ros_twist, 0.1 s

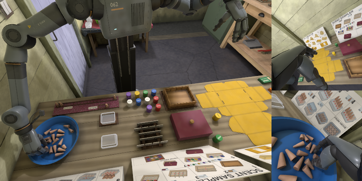R 456 -591 841, -2 0 -100, 99 11 -2, 9, tips 17 29 123, 25 64 125, 6 43 75, -13 40 67. L 371 420 1226, 1 0 -100, -98 -17 -1, 96, tips 17 13 122, 29 -106 123, 6 -107 125, -18 -107 121. Base. Camera 796 -207 1551, -59 21 -78, 35 94 -1

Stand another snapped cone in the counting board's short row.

right_twist: {linear: {x: 0.000, y: 0.000, z: 0.000}, angular: {x: 0.00, y: 0.00, z: 0.00}}
right_gripper: {position: 0.007}
right_thumb: {thumb_x: 0.001, thumb_y: 0.028, thumb_z: -0.003}
right_index: {index_x: 0.001, index_y: -0.034, index_z: -0.001}
right_middle: {middle_x: 0.000, middle_y: 0.000, middle_z: 0.000}
right_ring: {ring_x: 0.000, ring_y: 0.000, ring_z: 0.000}
left_twist: {linear: {x: 0.000, y: 0.000, z: 0.000}, angular: {x: 0.00, y: 0.00, z: 0.00}}
left_gripper: {position: 0.096}
left_thumb: {thumb_x: 0.000, thumb_y: 0.000, thumb_z: 0.000}
left_index: {index_x: 0.000, index_y: 0.000, index_z: 0.000}
left_middle: {middle_x: 0.000, middle_y: 0.000, middle_z: 0.000}
left_ring: {ring_x: 0.000, ring_y: 0.000, ring_z: 0.000}
cmd_vel: {linear: {x: 0.000, y: 0.000}, angular: {z: 0.00}}
